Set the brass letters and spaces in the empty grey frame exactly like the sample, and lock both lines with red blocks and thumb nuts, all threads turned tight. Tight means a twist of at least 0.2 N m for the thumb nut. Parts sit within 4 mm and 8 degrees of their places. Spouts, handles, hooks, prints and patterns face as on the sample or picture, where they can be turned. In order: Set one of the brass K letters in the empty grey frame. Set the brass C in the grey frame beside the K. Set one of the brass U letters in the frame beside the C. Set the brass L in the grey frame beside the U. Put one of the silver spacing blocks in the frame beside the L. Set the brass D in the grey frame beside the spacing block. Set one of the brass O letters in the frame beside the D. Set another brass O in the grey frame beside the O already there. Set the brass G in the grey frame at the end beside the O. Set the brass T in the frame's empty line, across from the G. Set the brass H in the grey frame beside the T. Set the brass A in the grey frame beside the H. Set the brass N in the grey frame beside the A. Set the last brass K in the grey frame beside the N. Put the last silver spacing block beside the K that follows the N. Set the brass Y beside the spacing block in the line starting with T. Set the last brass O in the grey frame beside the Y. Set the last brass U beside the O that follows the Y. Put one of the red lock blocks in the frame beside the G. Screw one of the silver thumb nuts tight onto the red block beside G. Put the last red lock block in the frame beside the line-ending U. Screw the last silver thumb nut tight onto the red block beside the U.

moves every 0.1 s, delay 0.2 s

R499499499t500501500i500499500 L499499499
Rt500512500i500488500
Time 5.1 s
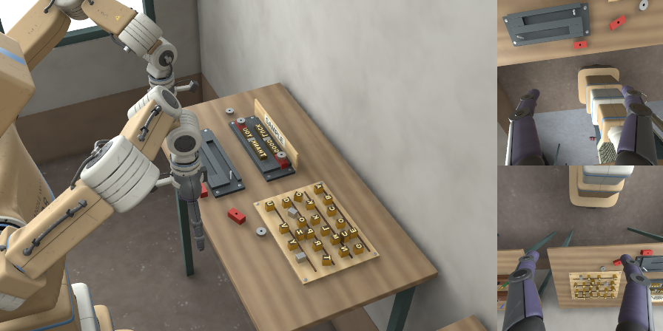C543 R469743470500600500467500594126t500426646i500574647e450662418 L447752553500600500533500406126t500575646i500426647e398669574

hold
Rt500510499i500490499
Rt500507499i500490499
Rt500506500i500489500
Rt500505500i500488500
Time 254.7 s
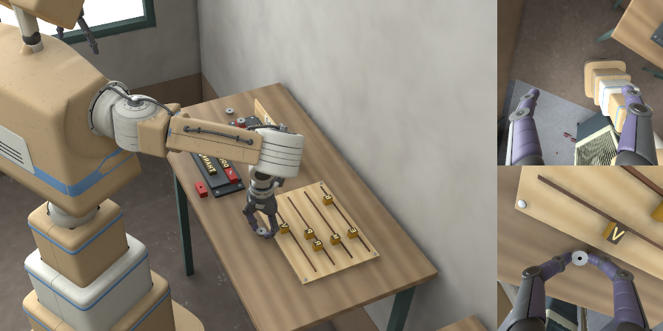C543 R507808519500600500575500434019t500481645i500517645e513704478 L373742643500600500581500442126t500575646i500426647e320659636

R498486500i500471486
R497477503500497500500i500472487
R496468509500494500500t500519492
R492467518500488500500
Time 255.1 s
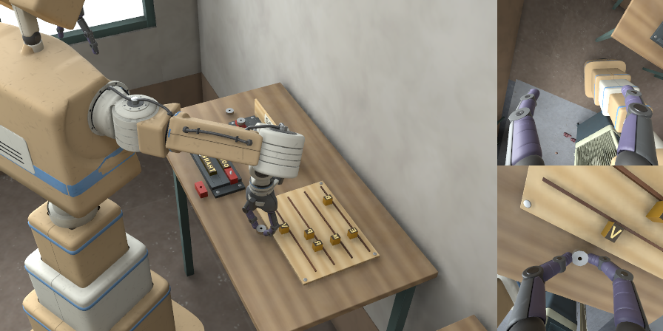C543 R507803519500600500577500436019t500482645i500517645e513702476 L373742643500600500581500442126t500575646i500426647e320659636

R487473528500481500500t500518492i500473487
R484482537500475500500
R482490543500470500500t500517493i500474488
R482497544499469499500
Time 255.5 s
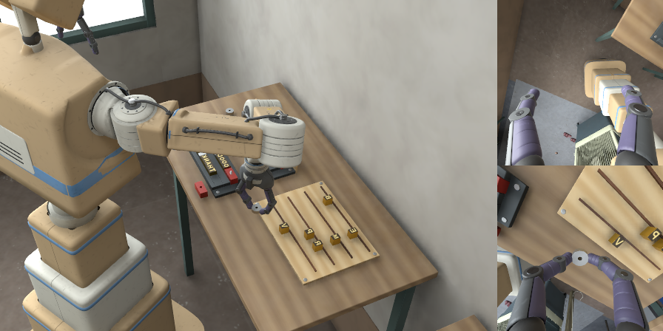C543 R502792531500600501591500458019t500482645i500517645e515698485 L373742643500600500581500442126t500575646i500426647e320659636

R481499543500470500500e498495553
R481499543500470500500
R482498543500469500500
R482499543500470500500
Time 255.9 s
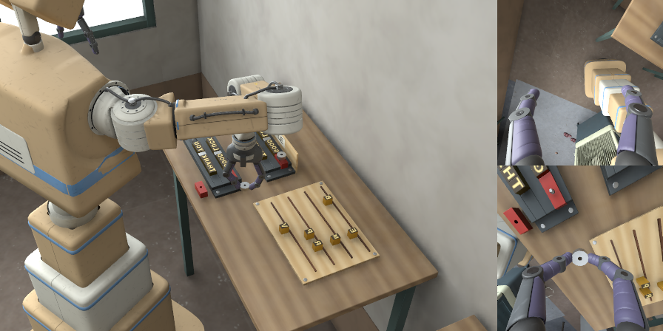C543 R494792549501600500600499503019t500482645i500517645e514696508 L372742643500600500581500442126t500575646i500426647e320658636

R483500540501472500500
R485503532501477500500e485496535
R488507525500482501500e480484537
R494508515500489500500e482478530
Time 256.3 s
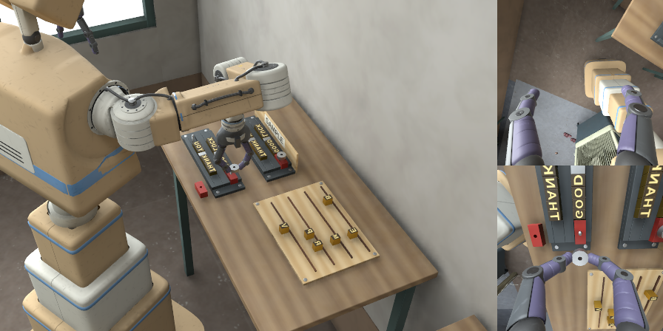C543 R487793567501600500590499543019t500482645i500517645e507695526 L372742644500600500581500442126t500575646i500426647e320659636

R499506506e490489515
R500504500501499500500e498499503
hold
hold
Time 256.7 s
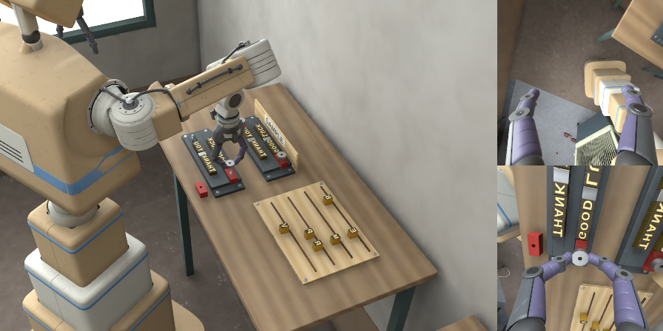C543 R485797571501600500586500552019t500482645i500517645e502690534 L372742644500600500581500442126t500575646i500426647e320659636

hold
hold
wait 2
R500499498
hold
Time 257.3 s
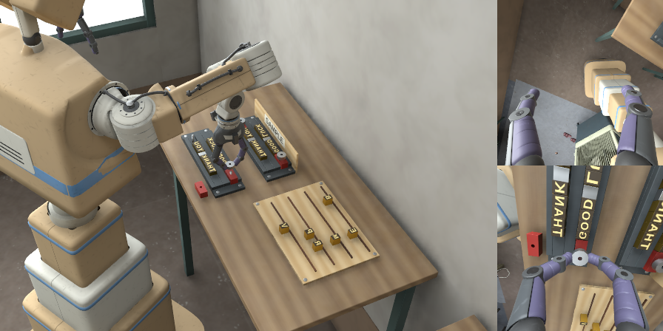C543 R486796571501600500586500552019t500482645i500517645e503690533 L372742644500600500581500442126t500575646i500426647e320659636

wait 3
Ri500475489
hold
hold
R501501498
R501504497e498500503
R501505497e497499505
R500504498
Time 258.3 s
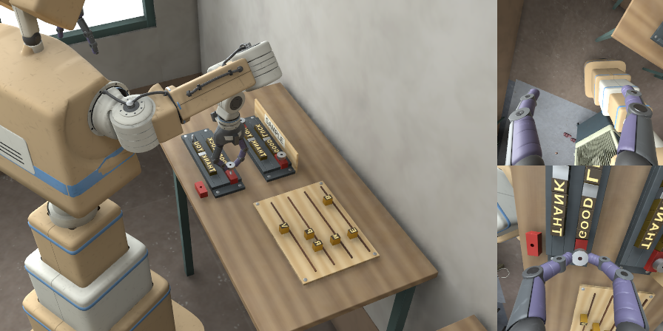C543 R486798570500600500586500552019t500482645i500517645e502690534 L372742644500600500581500442126t500575646i500426647e320659636

R499502499
R499501498
hold
hold
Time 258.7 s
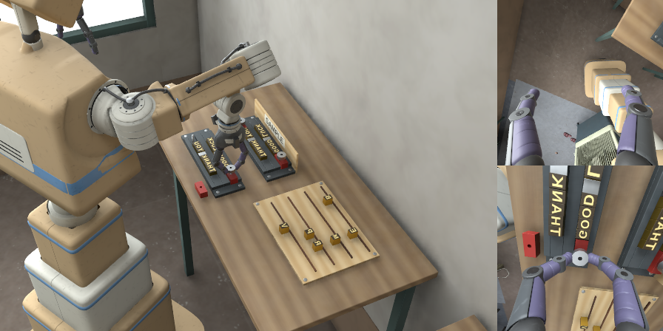C543 R486799570501600500586500551019t500482645i500517645e502690534 L372742644500600500581500442126t500575646i500426647e320658637

R500500499
R500501499
R499501499
hold
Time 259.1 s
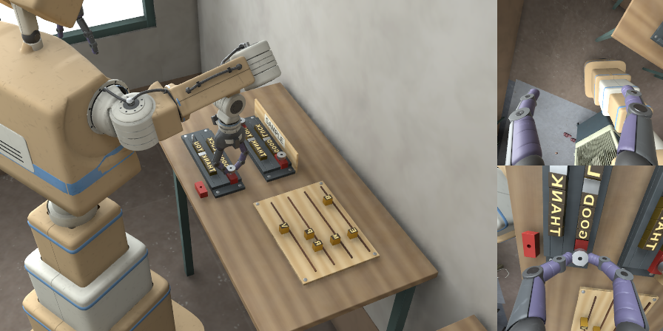C543 R486800570500600500586500552019t500482645i500517645e502691534 L372742644500600500581500442126t500575646i500426647e320658636

hold
hold
R500498500501511500500
R500498500501525500500
R499499500500539500500
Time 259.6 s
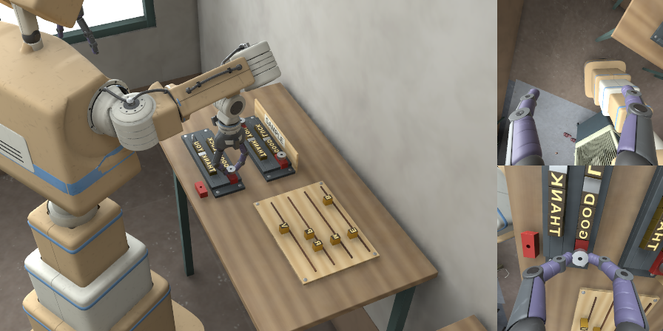C543 R486800570501600500587500550019t500482645i500517646e502691534 L372742643500600500581500442126t500575646i500426647e320658636

R499499500500549500500i500476490
R499498500501554500500e506515494
R500498500501554500500
R500499500500555500500t500515494i500476490
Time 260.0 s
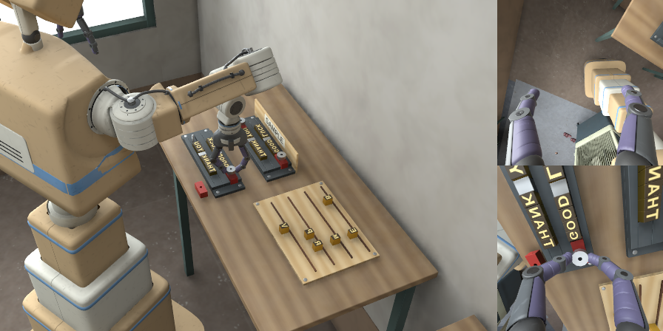C543 R486800570500600500600500492019t500482645i500518646e504696532 L372742643500600500581500442126t500575646i500426647e320658636

R500499500500556500500i500477490
R500498500501555500500i500478490
R500498500501555500500t500514495i500478491
R500499500500554500500
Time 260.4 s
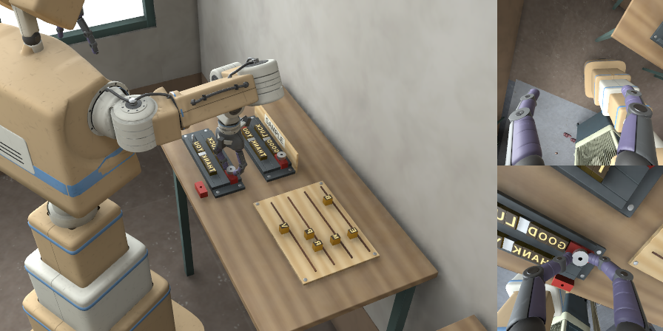C543 R486800570500600500562500422019t500482645i500518646e506700529 L372742643500600500581500442126t500575646i500426647e320659636

R500499499500556500500e500506499
R500498499500555500500i500479491
R500499499500554500500t500513495i500480492
R500499499500555500500t500512495i500481492
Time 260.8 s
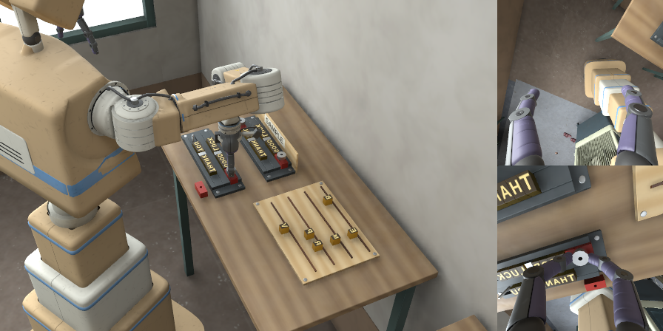C543 R486800570500600500487500401019t500482645i500518646e506703528 L372742644500600500581500442126t500575646i500426647e320659636

R500499499500554500500i500481493e500506498
R500499499500555500500i500482493
R500499499500556500500
R500499499500555500500t500511496e499504501
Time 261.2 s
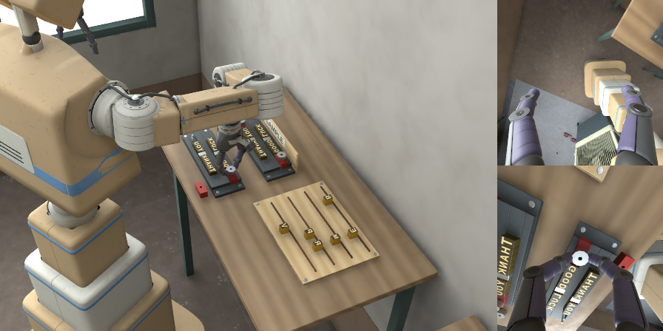C543 R486800570500600500420500441019t500482645i500518646e506707527 L372742644500600500581500442126t500575646i500426647e320658636

R500499499500554499500e499496503
R500498499500554499500
R500498499501554500500e500502500
R500499499501555500500e500499500
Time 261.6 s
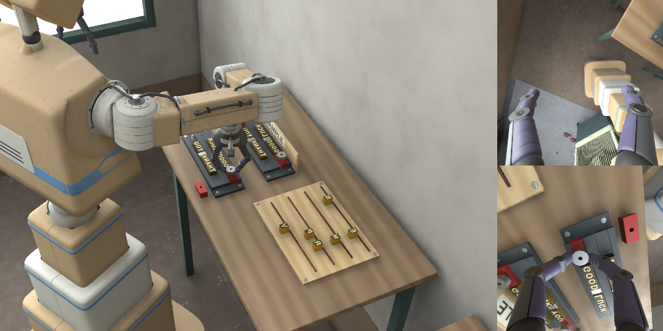C543 R486800570501600500402501517020t500482645i500518646e506707527 L372742643500600500581500442126t500575646i500426647e320659636

R499499499501556500500i500483494
R499499499500555500500t500511496e499501501
R499499499500554501500t500511496i500484494e499497503
R499499499500556501500t500510496i500485494
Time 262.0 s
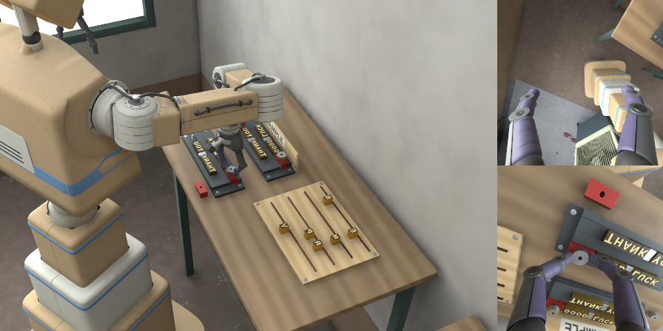C543 R486800570501600501444500583020t500482646i500518646e506708527 L372742643500600500581500442126t500575646i500426647e320658636

R499498499501555500500e500498501
R499499499501555500500
R499499499500552500500
R499498499500541500500e499503501
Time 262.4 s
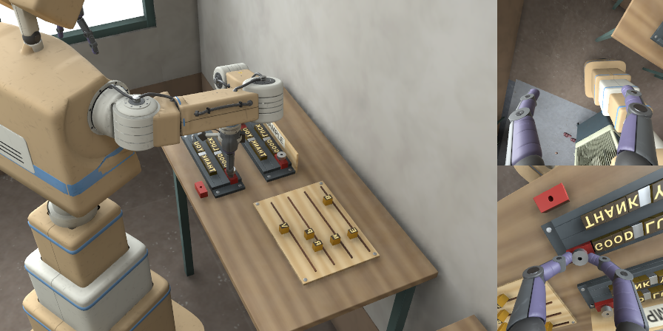C543 R486800570501600500522499598020t500481646i500518646e506707527 L372742643500600500581500442126t500575646i500426647e320659636

R499499499500528500500t500512495i500483493
R499499500500521500500
R499498500501520500500
R499498501501520500500e498520496
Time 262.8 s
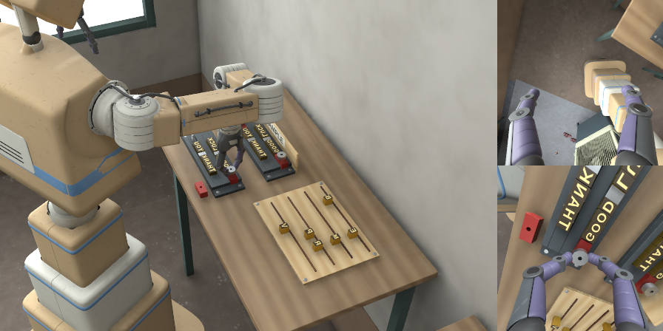C543 R486800570500600500569500572020t500482645i500518646e506709526 L372742643500600500581500442126t500575646i500426647e320658636

R499498500500515500500t500513495i500482493e496530494
R500499499500507500500
Ri500481493
hold
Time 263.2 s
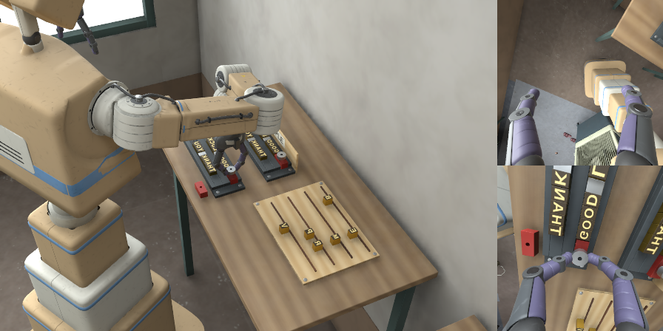C543 R486800570500600500585500553020t500481645i500517646e506717524 L372742643500600500581500442126t500575646i500426647e320659636

hold
R499498500500498500500t500507498i500491497
R499498500500495500500t500501500i500499500
R499499500500488500500t500498500i500502500e501489504
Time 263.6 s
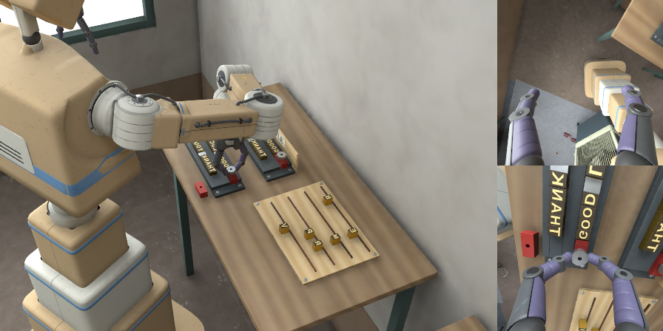C543 R486800570500600500584500554020t500481646i500517646e506717524 L372742643500600500581500442126t500575646i500426647e320659636

R499499500500479500500t500496500i500504500e502481505
R499498499500464500500e501477508
R499499498500452500500i500503500
R500499498500447500500i500503500
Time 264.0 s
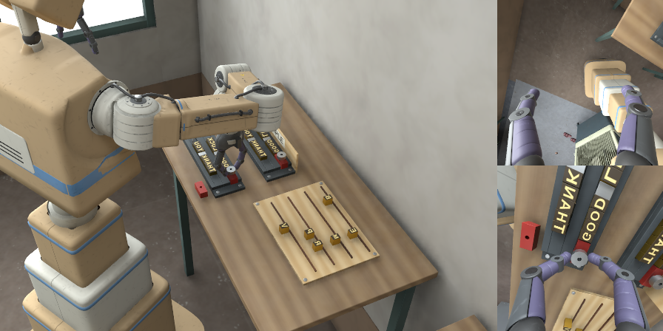C543 R486800570501600500563500578027t500477646i500521646e506710526 L372742644500600500581500442126t500575646i500426647e320658636

R500498499500445500500t500499500
R500498499500446500500i500502500e499491504
R500499499500445500500t500499500
R499499499500446500500
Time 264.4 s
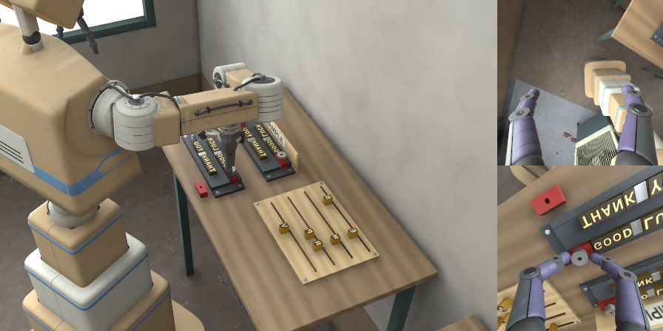C543 R486800570501600500488500599031t500476646i500524646e506706527 L372742643500600500581500442126t500575646i500426647e320658636

R499499498500445500500
R499498499500445500500
R500498499500445499500
R500499499500446499500
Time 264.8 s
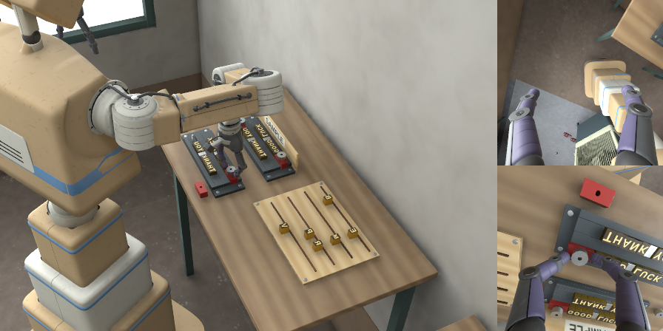C543 R486800570500600500419500559032t500475646i500524646e506703528 L372742643500600500581500442126t500575646i500426647e320658636

R500499499499445500500
R499499499499445500500e497489505
R500499499500446500500
R499498499500445500500
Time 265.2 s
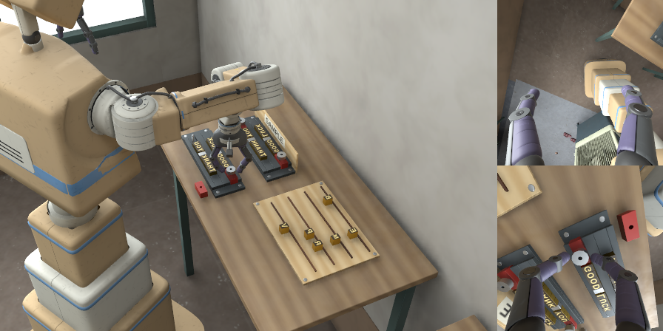C543 R486800570500600500401500483032t500475646i500524646e505700530 L372742644500600500581500442126t500575646i500426647e320658636

R499498499500446500500
R500499499500446500500
R500499498500445500500e499498503
R500498499500446500500e500502501
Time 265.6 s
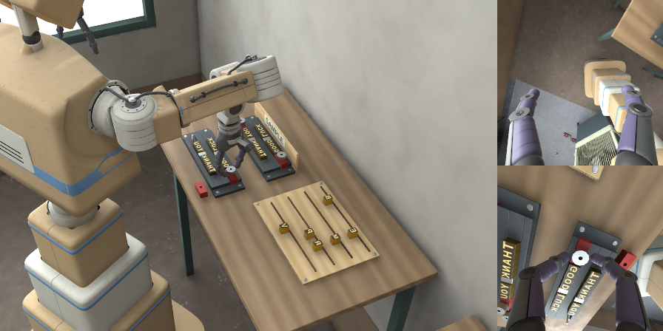C543 R486800570500600500445500417032t500475646i500524646e504696531 L372742644500600500581500442126t500575646i500426647e320658636

R499499499500446500500
R499499499500444500500e499500501 Le502501501
R500498499500445500500
R500499499500445500500e500502500 Le503501501
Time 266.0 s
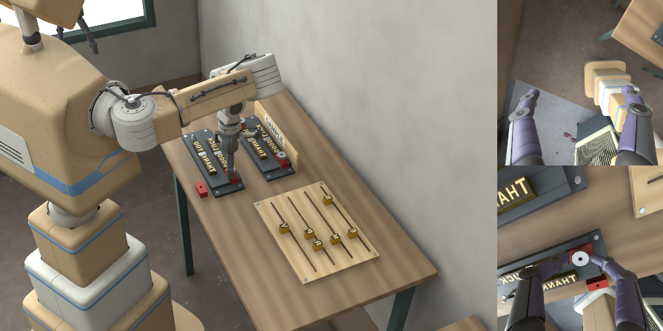C543 R486800570500600500522500402032t500475646i500524646e504696532 L372742644500600500581500442126t500575646i500426647e320659636

R500499499500445500500
R500499498500445500500e500503500
R499498499500446500500
R499499499500446500500
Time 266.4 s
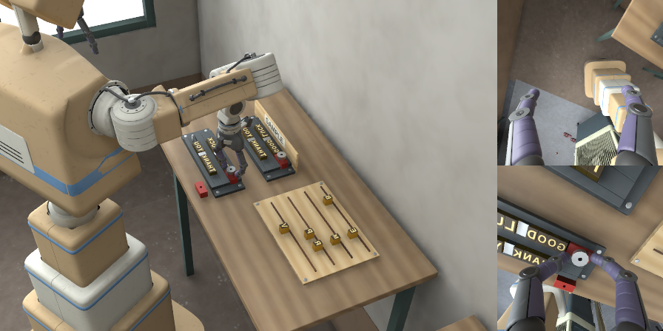C543 R486800570500600500586500449032t500475646i500524646e504696532 L372742644500600500581500442126t500575646i500426647e320659636

R500499499500444500500
R500499499500445500500
R499498499500450500500e493484509
R499498499500468500500e492485510
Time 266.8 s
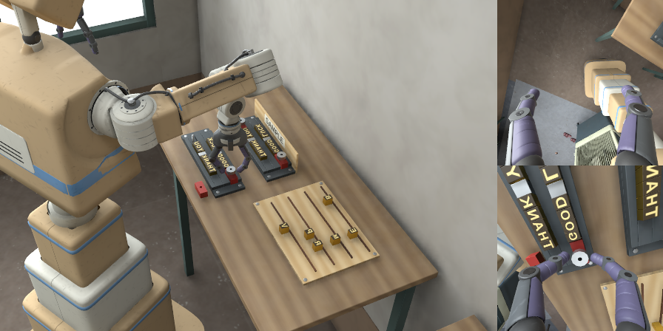C543 R486800570501600500596499527032t500475646i500524646e503693533 L372742644500600500581500442126t500575646i500426647e320659636

R500498499500488500500
hold
hold
R500499498t500505500i500495500
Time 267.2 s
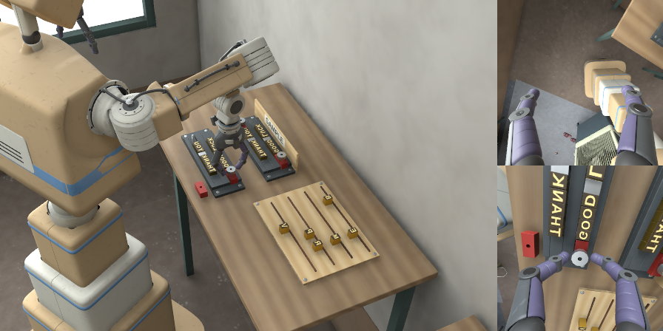C543 R486800570501600500585499553032t500475646i500524646e501689536 L372742644500600500581500442126t500575646i500426647e320659636

hold
R500499498t500505500i500495500
R500499498500502500500t500502499i500496499
R500499498500511500500t500510497i500486495
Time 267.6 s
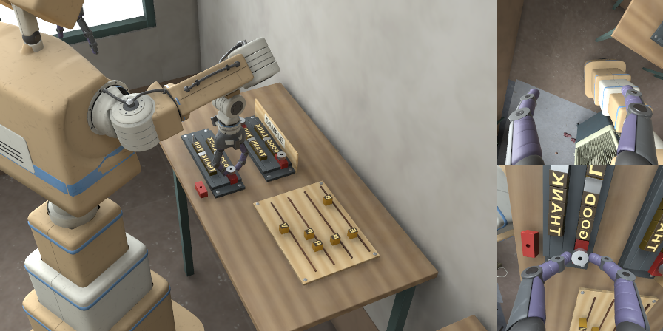C543 R486800570501600500585499553024t500480646i500520647e501690535 L372742644500600500581500442126t500575646i500426647e320659636

R500499499501524500500t500517493i500476489
R499499499501538500500t500519492i500473487e506512493
R499499499500549500500i500474488e508520491
R500498499500554500500t500517493i500475489
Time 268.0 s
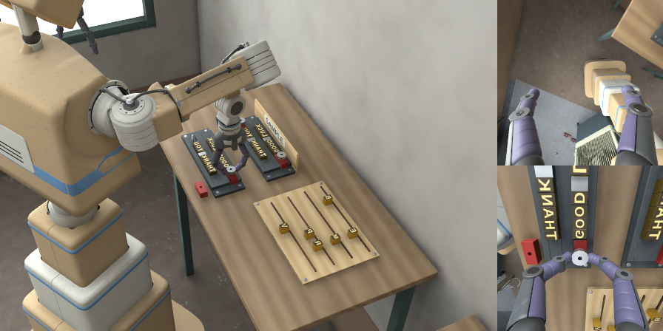C543 R486800570501600501597499523019t500482645i500518646e503692533 L372742644500600500581500442126t500575646i500426647e320659636

R500498499500555500500i500476490
R500499499500554500500t500516493i500477490
R500498499500555500500t500516494i500478491
R500498499501555500500t500515494i500479491
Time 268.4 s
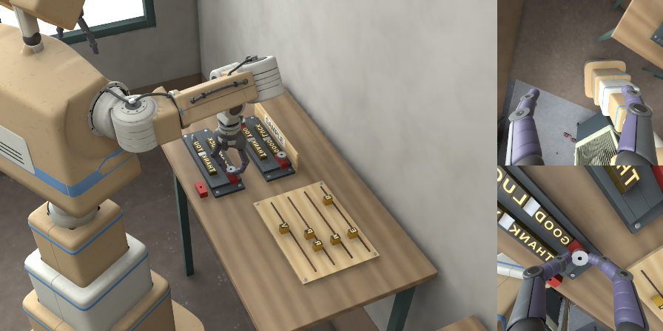C543 R486800570500600500584500446019t500482645i500517646e505698530 L372742644500600500581500442126t500575646i500426647e320659636

R501499499501555500500
R501499499500555500500i500480492
R501499499500555500500t500514494
R501498499500555500500t500514495e499506501
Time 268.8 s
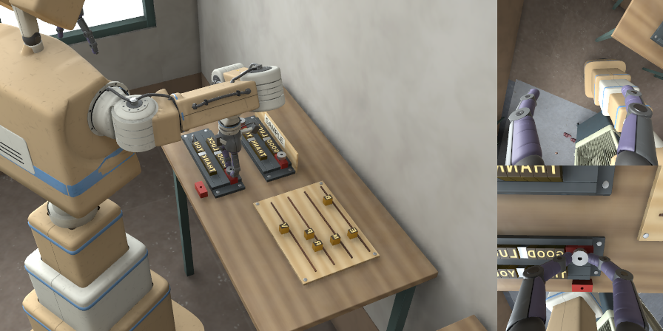C543 R486800570500600501519501402019t500482645i500517646e506703528 L372742644500600500581500442126t500575646i500426647e320659636

R500499498500556500500i500481493
R501499498500555500500
R501499498500554500500t500513495i500482493
R501499498500556500500t500512495
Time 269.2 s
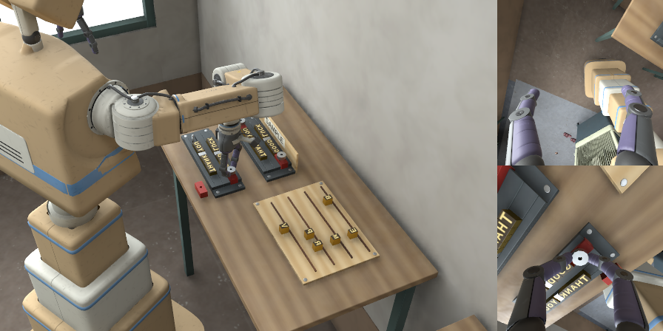C543 R486800570500600501443501418019t500482646i500518646e506706527 L372742644500600500581500442126t500575646i500426647e320659636

R500499498500555500500t500511496i500483494e499503501
R500499498500554500500t500510496i500484494e499497503
R500499498500553500500i500485494
R500499498500553500500e499501502
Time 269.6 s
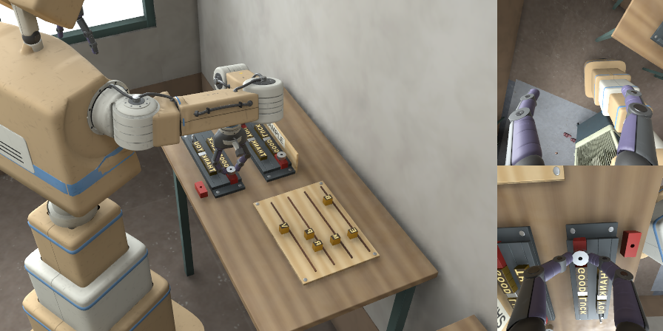C543 R486800570500600501401500487020t500482646i500518646e506707526 L372742644500600500581500442126t500575646i500426647e320659636

R500499498500555500500t500509497
R500499498500556500500e499499502
R500499498500554501500t500510496i500483493
R499499498500554500500e499499502
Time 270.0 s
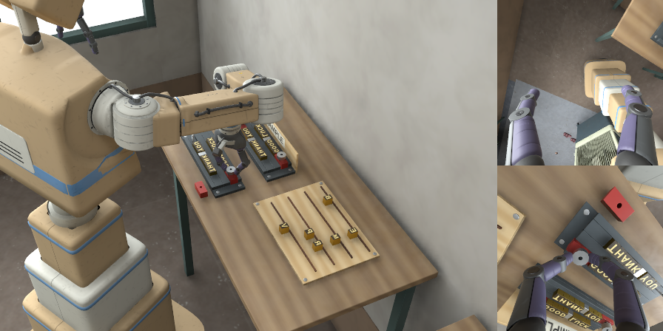C543 R486800570501600500421500562020t500482646i500519646e506708526 L372742644500600500581500442126t500575646i500426647e320659636

R499499498500555500500e499497503
R499498498500555500500t500511496i500482493
R499498499500554500500t500512496i500481493e500499500
R500499499501554500500
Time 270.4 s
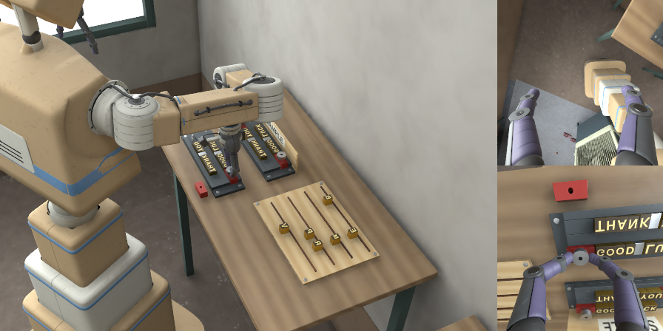C543 R486800570501600500490500600020t500482645i500518646e506708526 L372742644500600500581500442126t500575646i500426647e320659636

R500499499501554500500e500503499
R499499499500549500500
R499499499500543500500t500511496i500484494
R500499499501535500500t500510496i500485494e499517495
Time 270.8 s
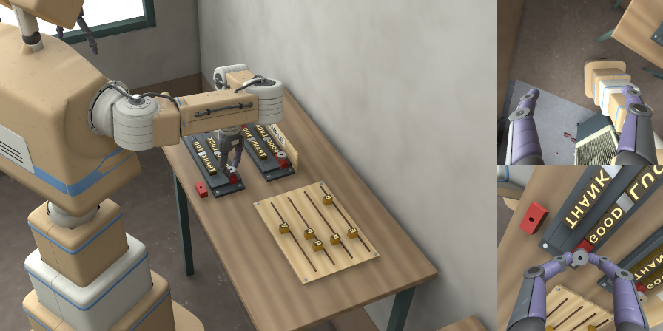C543 R486800570501600500562500578020t500482646i500518646e506709526 L372742643500600500581500442126t500575646i500426647e320659636

R500499499501519500500i500486495
Re499508498
Ri500485495
R500499499500500500500
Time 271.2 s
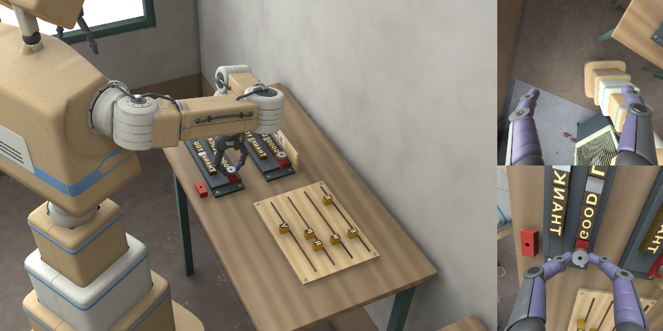C543 R486800570500600501584499554020t500482646i500518646e506714524 L372742643500600500581500442126t500575646i500426647e320659636

hold
R500498499500499500500t500507498i500491497
R500498499500497500500t500501500i500498500
R500498499500493500500t500498500i500502500e500493504
R499498499500486500500t500497500i500504500e500485507
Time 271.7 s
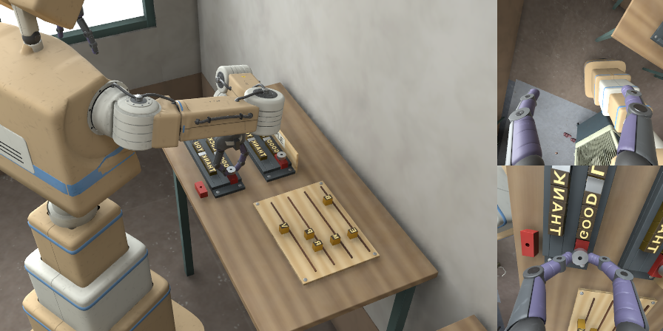C543 R486800570500600500583500555020t500481646i500518646e506714524 L372742644500600500581500442126t500575646i500426647e320659636

R499499499500475500500t500496500i500505500
R499499499500460500500i500503500e500488504
R500499499500449500500i500502500
R500498499500446500500t500499500i500501500
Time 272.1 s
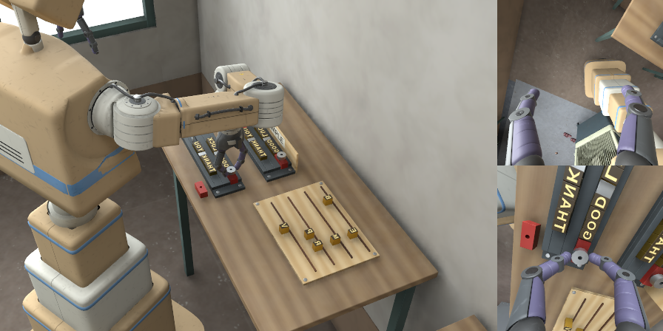C543 R486800570500600500564500577029t500477646i500522647e506709526 L372742644500600500581500442126t500575646i500426647e320659636

R499498499500445500500i500501500
R499498499500446500500i500501500e499491504
R499499499500445500500
R500499499500445500500
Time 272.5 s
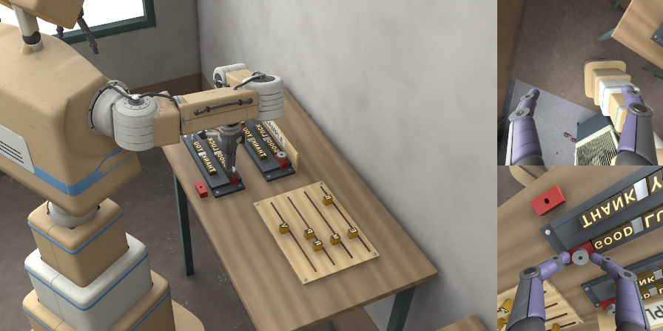C543 R486800570500600500490500600032t500476646i500524647e506705527 L372742644500600500581500442126t500575646i500426647e320659636

R500499499500446500500
R500498499500445500500
R499498499500445499500
R499499499500444499500
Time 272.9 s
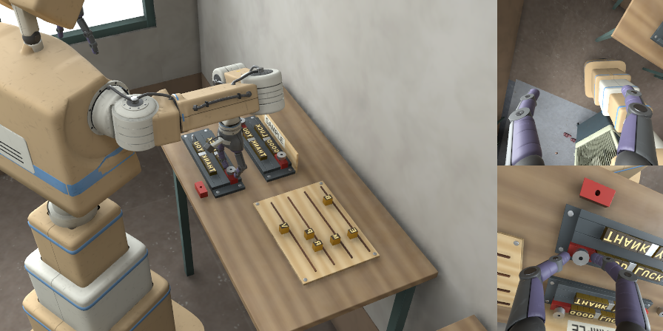C543 R486800570500600500422500562032t500475646i500524647e506702528 L372742644500600500581500442126t500575646i500426647e320659636

R500499498500444500500
R500499499500445500500e497490506
R499499499500445500500
R499498499500445500500
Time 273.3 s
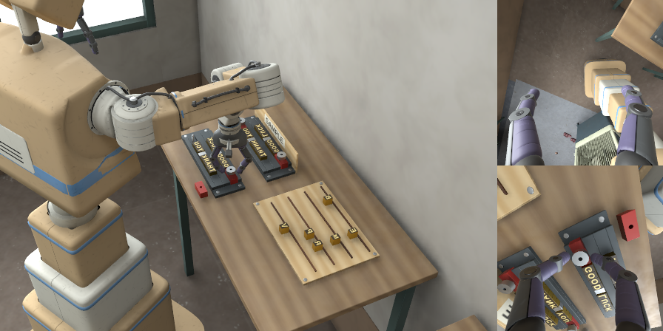C543 R486800570500600500401500485032t500475646i500524647e505699530 L372742644500600500581500442126t500575646i500426647e320659636

R500498498500446500500e499498502
R500498499500445500500
R500499499500446499500e498500503
R499499499500445499500e500503500 Le502500500
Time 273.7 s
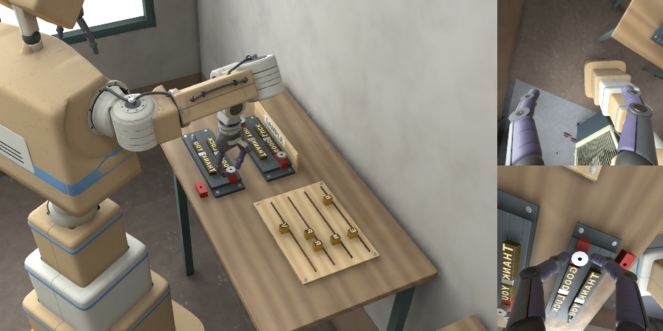C543 R486800570500600500443500418032t500475646i500524647e505696531 L372742644500600500581500442126t500575646i500426647e320658637

R499499499500444500500
R500499499500445500500e500500501 Le502501500
R500498499500445500500
R499499499500445500500e500503501
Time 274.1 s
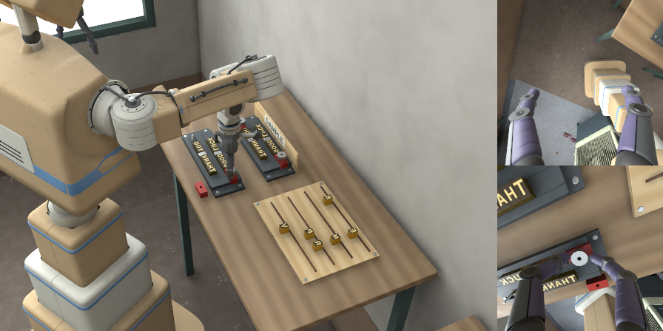C543 R486800570500600500520500402032t500475646i500524647e504696531 L372742644500600500581500442126t500575646i500426647e320658636

R499499499500445500500
R500499498500445500500e500501501
R500498499500446500500e500502501
R500499499500446500500
